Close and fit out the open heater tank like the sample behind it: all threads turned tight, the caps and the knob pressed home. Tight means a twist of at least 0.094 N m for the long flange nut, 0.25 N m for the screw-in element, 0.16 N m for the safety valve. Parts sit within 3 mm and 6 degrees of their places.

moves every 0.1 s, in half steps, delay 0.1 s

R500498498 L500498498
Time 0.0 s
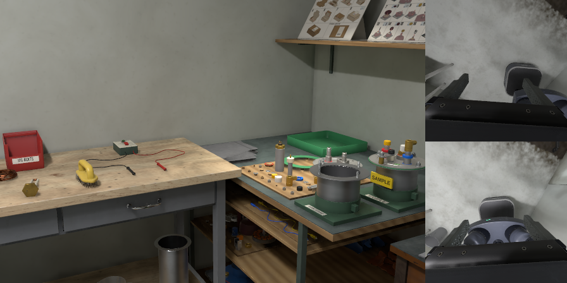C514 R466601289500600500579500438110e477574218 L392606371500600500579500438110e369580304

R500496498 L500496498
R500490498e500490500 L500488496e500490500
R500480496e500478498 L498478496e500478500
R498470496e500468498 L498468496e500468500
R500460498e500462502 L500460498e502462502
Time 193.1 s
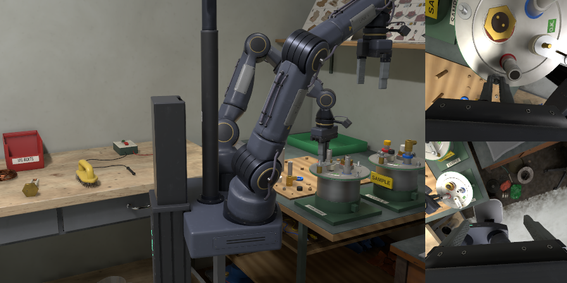C514 R611542580500600500521500402110e555515537 L599622661500600500421500439012e537519676

L500500498500620500500
L500500498500622498500
L498500498500622500500
L498500498500622500500
L498500498500622500500
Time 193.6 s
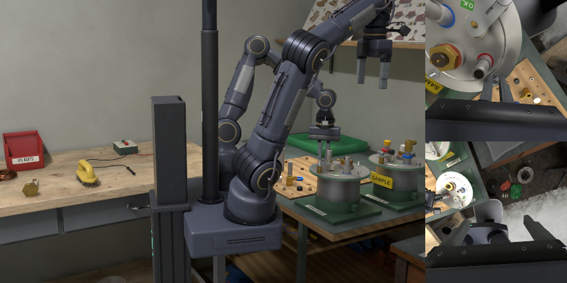C514 R611542580500600500521500402110e554515537 L599622661500600500409500542012e537521682

L498500498498596500500
L498498498498546500500
L498498498500512500500
L498498498500502500500
hold
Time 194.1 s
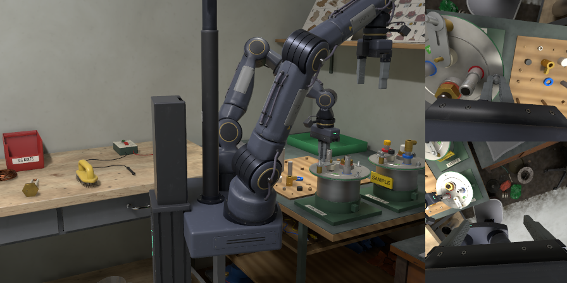C514 R611542580500600500521500402110e554515537 L599622660500600500454500589012e537523686

hold
L498498498500500500510
L498498498500500500509
hold
hold
hold
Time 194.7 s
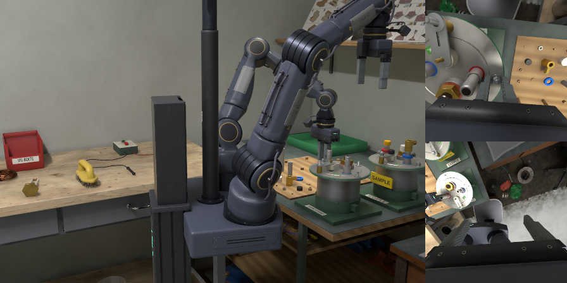C514 R611541580500600500521500402110e554515537 L599622660500600500454500589022e537523686

hold
L498500502500472500500
L498500500500426500500
L498498500500394500500
L498498498500384500500
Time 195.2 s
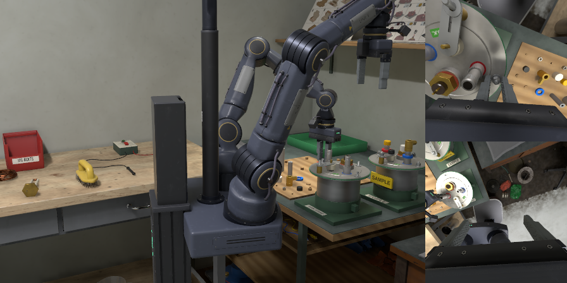C514 R611542580500600500521500402110e554515537 L599622660499600500427500569021e537522684

L498498500500378500500
L498498500500382500500
L498498500500378500500
L498498498500378500500
L498500500500380500500
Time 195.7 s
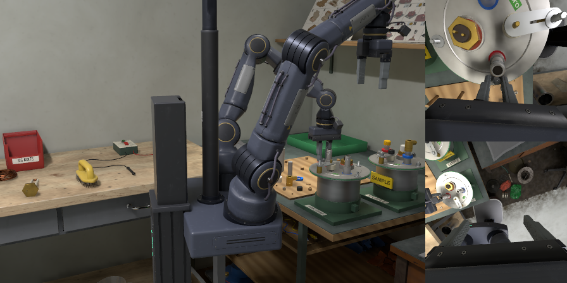C514 R611542580500600500521500402110e554515537 L599622660500600499405500468021e537520679

L498500500500378500500
L498498500500382500500
L498498498500380500500
L498498500500378500500
L496500500500382500500
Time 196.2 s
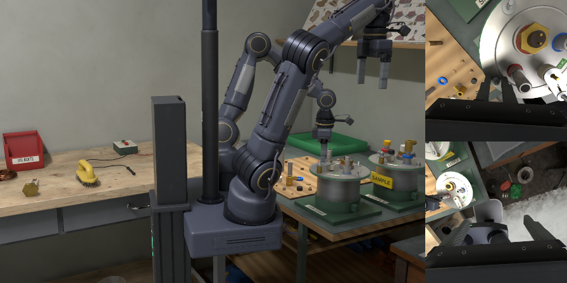C514 R611542580500600500521500402110e554515537 L599622660501600500485500401021e536518673

L496500500500378500500e503492466
L498498500500380500500
L500498500500380500500
L498498500500378500500
L498500500500382500500
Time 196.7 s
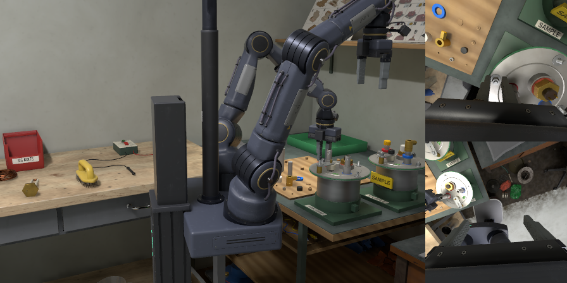C514 R611542580500600500521500402110e554515537 L599622660500600500581500441021e537516665

L498498500500380500500
L498498500500380500500
L498498500500382500500
L498500500500382500500
L498500500500380500500
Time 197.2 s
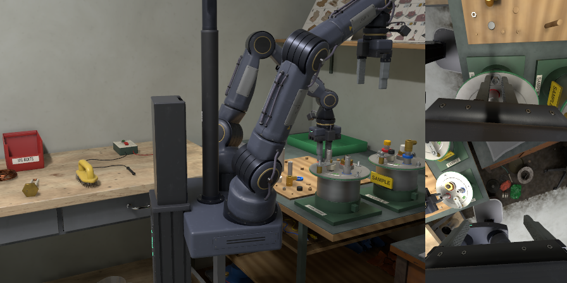C514 R611542580500600500521500402110e554515537 L599622660500600500589500545021e538515657

L498498500500406500500
L498498500500454500500
hold
hold
L498498500500500498479
hold
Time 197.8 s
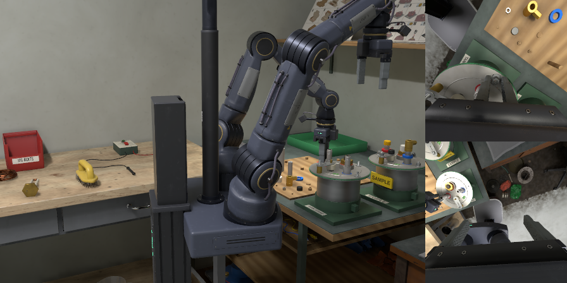C514 R611542580500600500521500402110e554515537 L599622660499600500554500584021e539515650

hold
hold
hold
hold
L498500500500508500500
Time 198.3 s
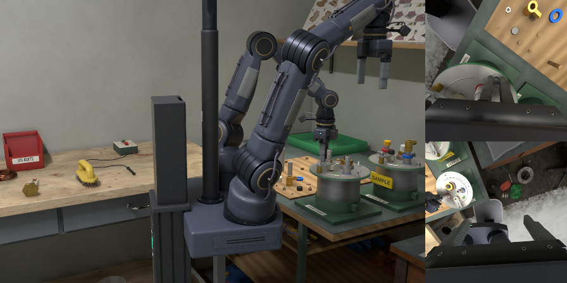C514 R611542580500600500521500402110e554515537 L599622660500600500554500584013e538515650

L498500500500550500500
L498500500500594500500
L498500502500616500500
L498500502500618500500
L498500502500618500500
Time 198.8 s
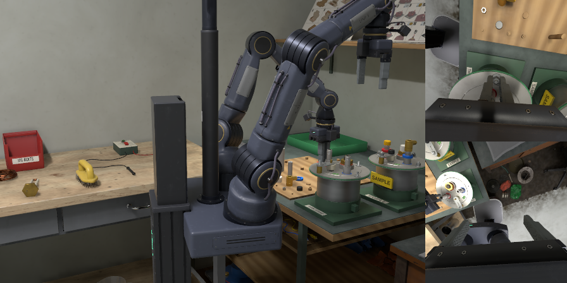C514 R611542580500600500521500402110e554515537 L599622660500600500590500543012e538515656

L498500502500618500500
L500500502500620500500
L500500502500622500500
L500500502500620498500
L500500500500620498500
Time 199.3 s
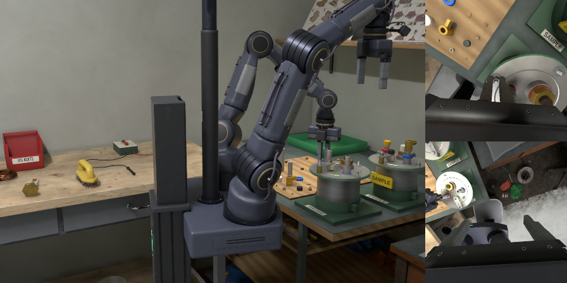C514 R611542580500600500521500402110e554515537 L599622660500600500580500440012e537516665

L500500500500620498500
L502500500500622500500
L502500500500620500500
L502500500500620498500
L502500500498622498500
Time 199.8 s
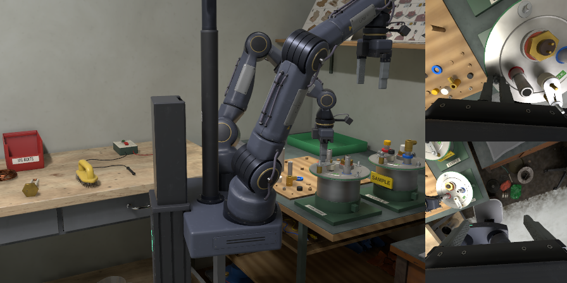C514 R611541580500600500521500402110e554515537 L599622660500600500484500401012e537517672

L500500498500618498500
L500500498500620498500
L500500498500620500500
L500500498500618500500
L500500498498620500500
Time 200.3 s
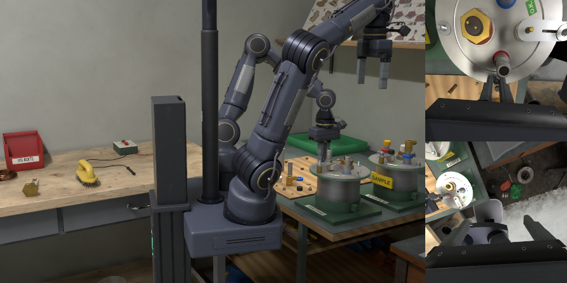C514 R611542580500600500521500402110e554515537 L599622661500600500405500469012e537519679

L500500498498622500500
L498500498500622500500
L498500498500620500500
L498500498500614500500
L498500498500572500500
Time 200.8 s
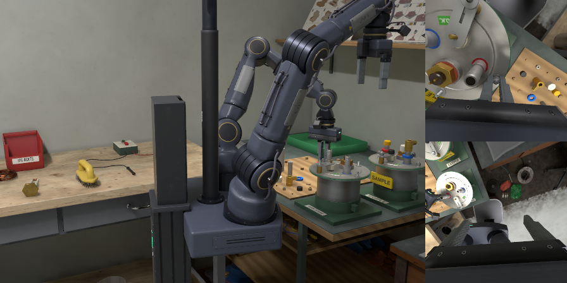C514 R611542580500600500521500402110e554515537 L599622661500600500428500570012e537522684

L498500498498528500500
hold
L498500498500500500500
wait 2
L498500498500500500510
L498500498500500500509
hold
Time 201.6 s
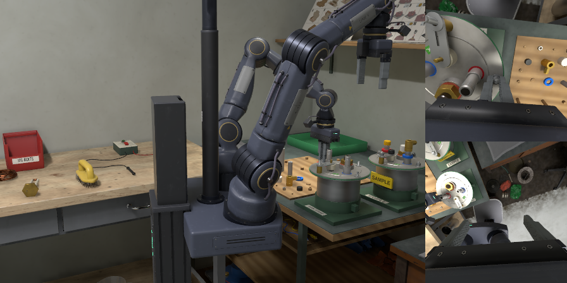C514 R611542580500600500521500402110e554515537 L599622660500600500454500589012e537523686

hold
hold
hold
L498498502500492500500
L498498500500452500500
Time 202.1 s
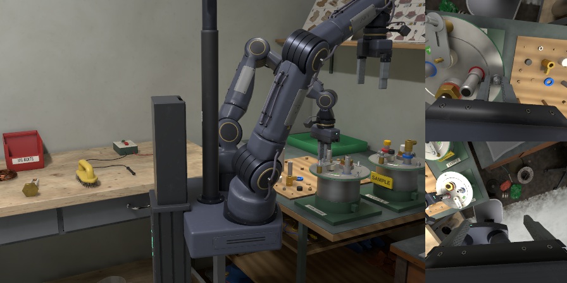C514 R611542580500600500521500402110e554515537 L599622660499600500454500589021e538523686

L498498500500408500500
L498498500500386498500
L498500500500378498500
L498500498500380500500
L498498500500380500500
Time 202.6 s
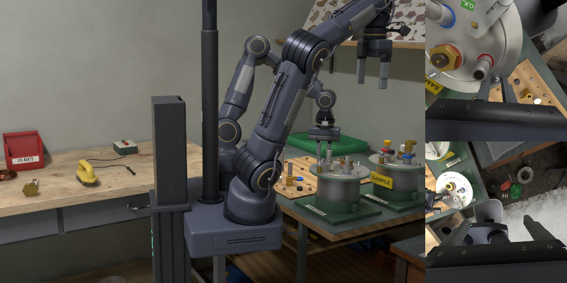C514 R611541580500600500521500402110e554515537 L599622660500600500402500522021e537521682

L498498500500378500500
L498498500500380500500
L498498500500380500500
L498498500500380500500
L498500500500380500500
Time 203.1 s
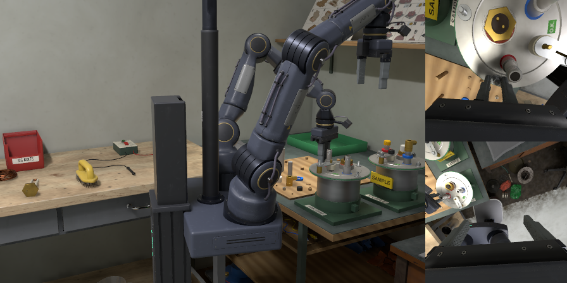C514 R611542580500600500521500402110e554515537 L599622660500600500436500423021e537519676

L498500500500380500500
L498498500500380500500e503492468
L498498500500378500500
L498498498500380500500
L498500500500382500500
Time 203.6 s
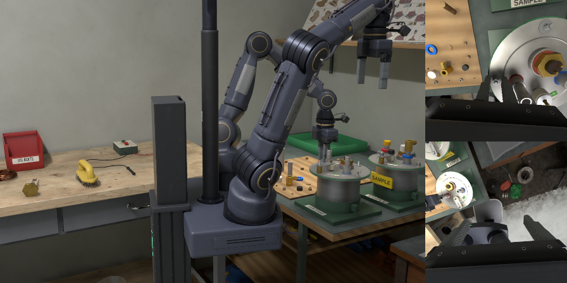C514 R611542580500600500521500402110e554515537 L599622660500600500539500408021e537517669

L498500500500380500500
L498498500500382498500
L498498500500382498500
L496498500500378500500
L498500500500380500500
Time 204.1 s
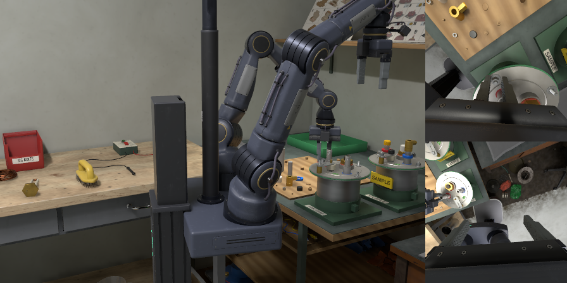C514 R611542580500600500521500402110e554515537 L599622660500600500600500491021e537515662

L498500500500378500500
L498498500500378500500
L498498500500390500500
L498498500500428500500
hold
